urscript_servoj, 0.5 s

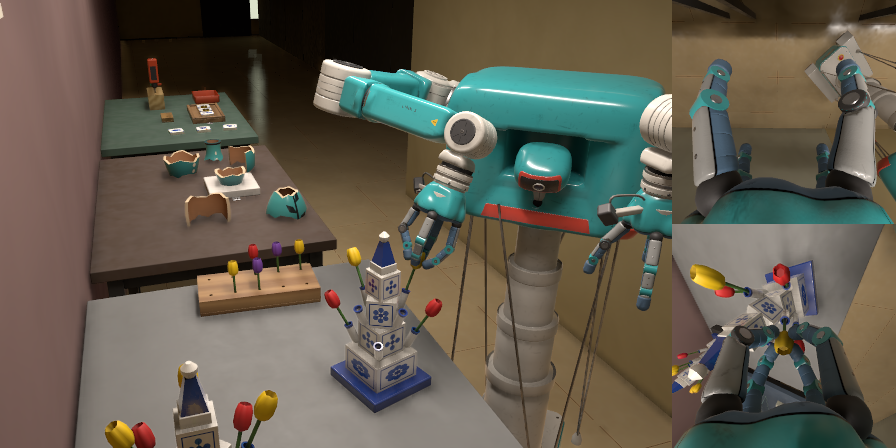R joints 99 38 -83 97 79 -91 -13, 511 -119 216, 36 -23 -90, 2 97 -24, 18, tips 0 -16 124, 16 0 123, 0 15 124, -15 0 123. L joints 92 51 -69 81 -81 98 -40, 526 214 266, 0 0 -100, 0 -100 0, 126, tips 0 73 123, 73 0 123, 0 -73 123, -73 0 123. Torso joints 458. Base. Camera 1396 175 679, -82 -41 -40, -45 89 0
servoj([1.7275, 0.6683, -1.4522, 1.6929, 1.3733, -1.5872, -0.2235]) # right
rq_move(218) # right
set_thumb([0.000, -0.016, 0.124]) # right
set_index([0.016, 0.000, 0.123]) # right
set_middle([0.000, 0.015, 0.124]) # right
set_ring([-0.015, 0.000, 0.123]) # right
servoj([1.6118, 0.8859, -1.2106, 1.4070, -1.4106, 1.7163, -0.6946]) # left
rq_move(0) # left
set_thumb([0.000, 0.073, 0.123]) # left
set_index([0.073, 0.000, 0.123]) # left
set_middle([0.000, -0.073, 0.123]) # left
set_ring([-0.073, 0.000, 0.123]) # left
set_torso([0.458])
set_base([0.000, 0.000, 0.0000])

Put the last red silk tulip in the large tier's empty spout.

servoj([1.7694, 0.6724, -1.4041, 1.6857, 1.4561, -1.6341, -0.2382]) # right
rq_move(177) # right
set_thumb([0.000, -0.026, 0.123]) # right
set_index([0.026, 0.000, 0.123]) # right
set_middle([0.000, 0.027, 0.124]) # right
set_ring([-0.026, 0.000, 0.123]) # right
servoj([1.8093, 0.7681, -1.2613, 1.1075, -1.3310, 1.8238, -0.8095]) # left
